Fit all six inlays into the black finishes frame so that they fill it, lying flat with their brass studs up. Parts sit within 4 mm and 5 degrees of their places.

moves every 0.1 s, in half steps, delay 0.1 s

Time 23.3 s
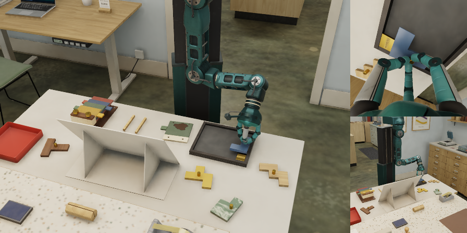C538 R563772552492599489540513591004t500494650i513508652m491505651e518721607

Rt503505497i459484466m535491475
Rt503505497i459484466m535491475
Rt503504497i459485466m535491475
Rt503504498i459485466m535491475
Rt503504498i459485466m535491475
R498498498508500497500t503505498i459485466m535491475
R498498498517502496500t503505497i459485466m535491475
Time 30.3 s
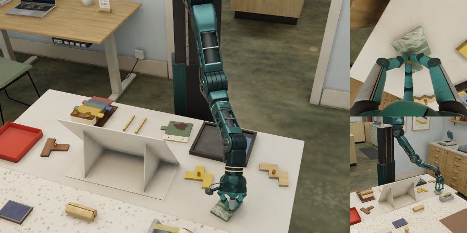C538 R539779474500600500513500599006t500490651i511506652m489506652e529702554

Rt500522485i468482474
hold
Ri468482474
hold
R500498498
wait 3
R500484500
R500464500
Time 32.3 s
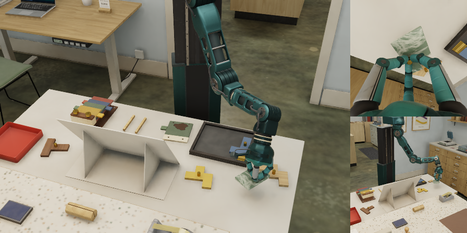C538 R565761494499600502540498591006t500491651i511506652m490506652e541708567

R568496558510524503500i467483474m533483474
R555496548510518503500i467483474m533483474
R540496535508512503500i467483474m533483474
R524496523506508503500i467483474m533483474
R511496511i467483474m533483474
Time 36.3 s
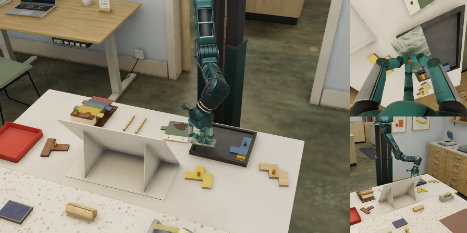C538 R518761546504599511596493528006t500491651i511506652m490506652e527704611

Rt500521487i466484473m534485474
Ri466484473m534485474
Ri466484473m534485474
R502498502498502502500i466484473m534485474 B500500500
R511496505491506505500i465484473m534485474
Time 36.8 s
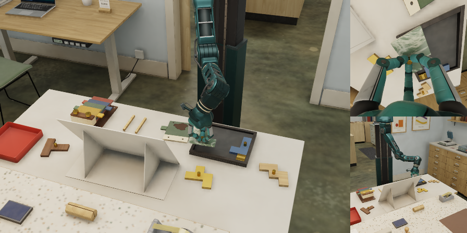C538 R518761546504599511596493528006t500491651i511506652m490506652e527704611

R521502508487510507500i465484473m534485474
R525518511497512506500i465484473m534485474
R523532513508510505500i465484473m534485474
R515536506508506501500i465484473m534485474
R504534502i465484472m534485473
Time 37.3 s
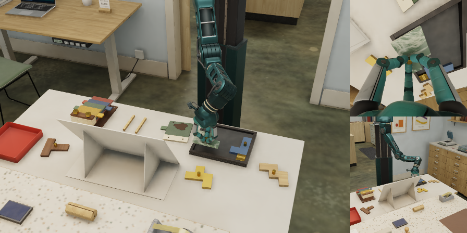C538 R522765548500600507598499520006t500491651i511506652m490506652e530706613

R500524500i465484472m534485473
R500514502i465484472m534485474
R500506502i465484472m534485474
Ri465484472m534485474
Ri465484472m534485474
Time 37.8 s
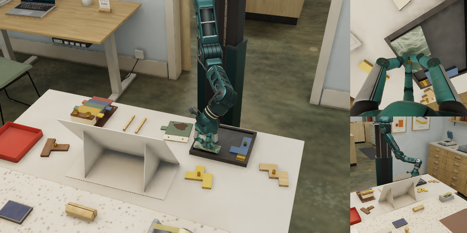C538 R523771549500600509598498519006t500491651i511506652m490506652e531705612

Ri465484472m534485474
Ri465485472m534485474
Ri465485472m534485474
Ri465484472m534485474
R500498500i465484472m534485474
R500500500498500500500i465485472m534485474
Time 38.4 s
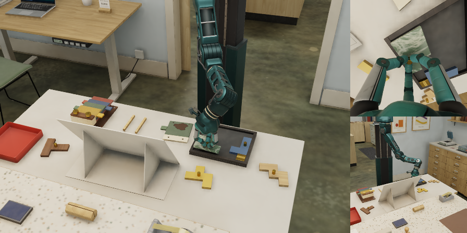C538 R523771549500600509598498519006t500491651i511506652m490506652e531705612

R498504500496500496500i465485472m534485474
R496508502495500491500i465485472m534486474
R496508502i465485472m534486474
R498508502i465485472m534486474
R500508500i465485472m534485474
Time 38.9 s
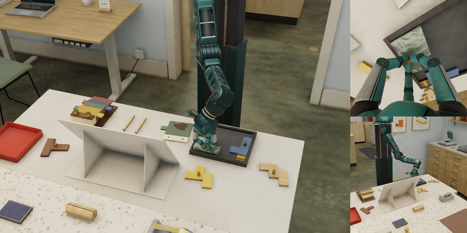C538 R523773549504600506598495519006t500491651i511506652m490506652e529706614

R498510498i465485471m534485473
R498510498t500520487i465485472m534486474
R498506500i465485472m534486474
R498504500i465485472m534486474
Ri465485471m534486473
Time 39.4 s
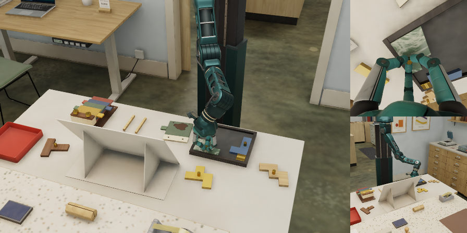C538 R522776548504600506598495519006t500491651i511506652m490506652e529706613

Ri465485472m534486473
Ri465485472m534486474
Ri465485472m534486474
Ri465485472m534486474
R500500500t500515492i474488483m525489484
R500502500t500504498i492497496m508497496
Rt500499500i501500500m499500500
Rt500499500
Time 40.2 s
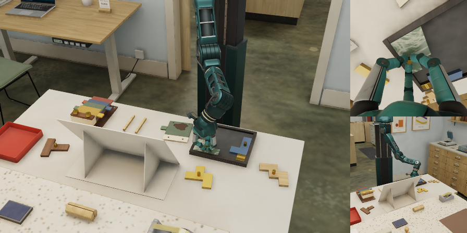C538 R522776549504600506598495519007t500490651i511507653m489506652e529706613

Rt500498500i501501500m499501500
Rt500498499i501501499m499501499
R500496500t500493500i505503500m495503500
R500480500t500487501i511506499m488507500
R498464500t500487501i511507499
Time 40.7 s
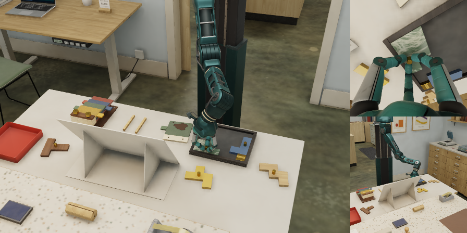C538 R522775548504600506598495519017t500484651i515509653m485509652e529706613

R496444500498500500500t500491501i508504500
R486436496496502502500
R465456490495508506500t500498500
R447484486495510506500
R451498486498508502500t500499500
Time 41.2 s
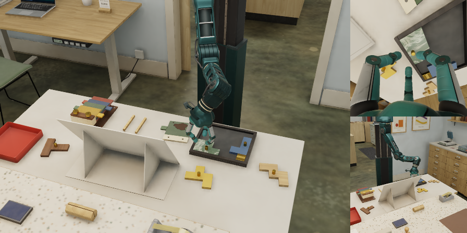C538 R517763547502600502599498516039t500473652i524514652m476514652e528707614

R467502492502506498500
R484500498
hold
hold
R502500500
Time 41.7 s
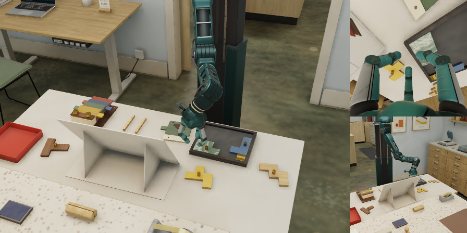C538 R511763546503600503599497512040t500472652i525514653m476514652e525705612

B500500501
B503500507
B507500518
B512500531
R500502496 B517501542
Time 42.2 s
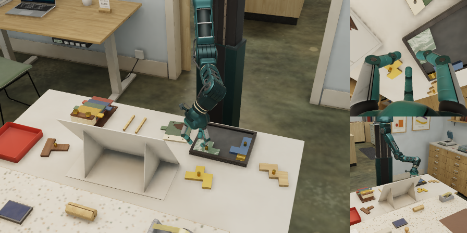C538 R515763544502600503599497516040t500472652i525514653m476514652e526705611

B521501552
B524501558
B527501565
R502500500 B529502572
B530502576
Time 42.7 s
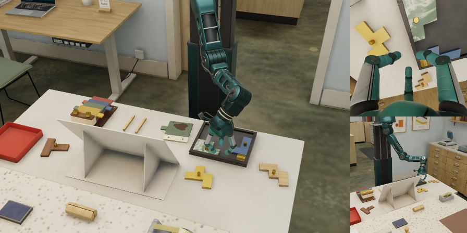C538 R538763531502600503593497537040t500472652i525514653m476514652e534705600

B530502575
B530502574
B529502572
B527502567
B524502561
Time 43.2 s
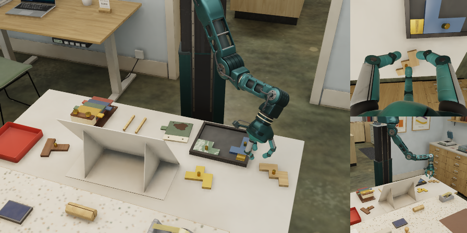C538 R572763523501600504578497562040t500472652i525514653m476514652e548705588

B520501552
B516501541
R498498502 B513501531
B508501520
B503501509
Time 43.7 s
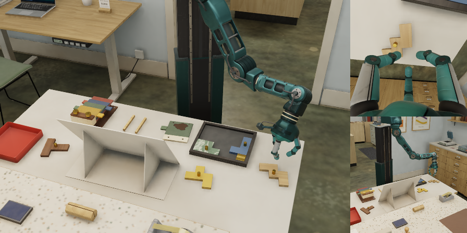C538 R593763523500600504567497574040t500472652i525514653m476514652e559705583

R496498502
R498498502
hold
hold
hold
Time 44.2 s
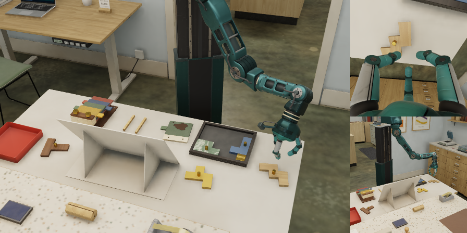C538 R593763524500600504567497575040t500472652i525514653m476514652e560705583

hold
hold
hold
R489502489496502500500 B500500500
R477506475494506501500
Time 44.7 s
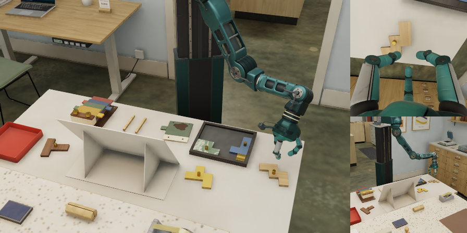C538 R593763523500600503567497575040t500472652i525514653m475514652e560705583

R466510462496510502500
R462514458498510500500
R473520471498506500500
R487526489498504500500
R496524498
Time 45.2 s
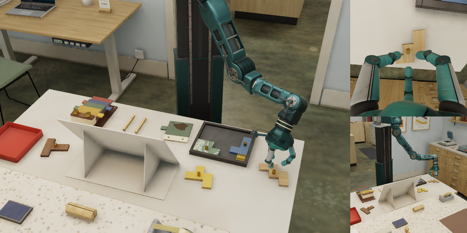C538 R585767515500600500572500570040t500472652i525514653m476514652e558704579

R500516500
R502508500
R500502500
hold
hold
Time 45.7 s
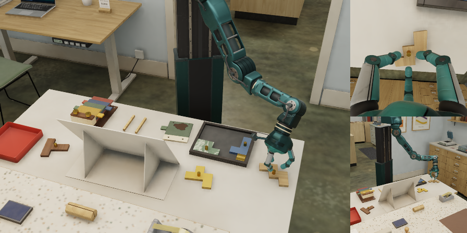C538 R585770515500600500572500569040t500472652i525514653m476514652e558704579

hold
R500516500t500505500i496497500m504498500
R500530498
R500530498t500505500i495497500m504498500
R498526500t500505500i495497500m504498500
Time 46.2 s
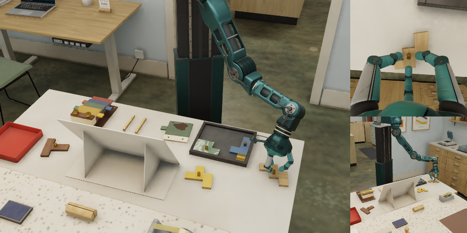C538 R585774515500600500572500569032t500476652i521512653m478513652e558703578

R498522500t500505500i495497500m504498500
R500516500t500505500i495497500m504498500
R500508500t500505500i495497500m504498500
Rt500505500i495497500m504498500
R500500500t500505500i495497500m504498500
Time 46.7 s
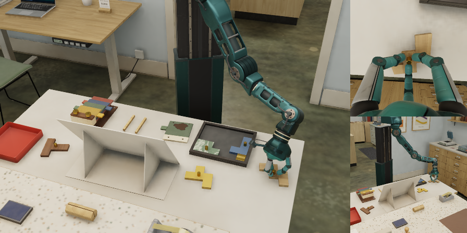C538 R585779515500600500572500569018t500483652i515508653m483510652e559702577

Rt500505500i495497500m504497500
Rt500505500i495497500m504497500
Rt500505500i499499499m505497500
Rt500505497i492495495m507496496
Rt500514491i479488486m519489487
Rt500518488i475486482m524487482
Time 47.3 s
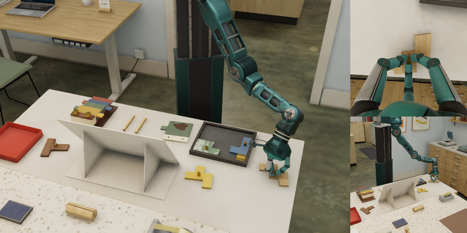C538 R585779515500600500572500569009t500489653i511506653m487507654e559702577

Rm523487484
R500500500t500516490
Ri477487484
R500496500
R500484500
R500468500
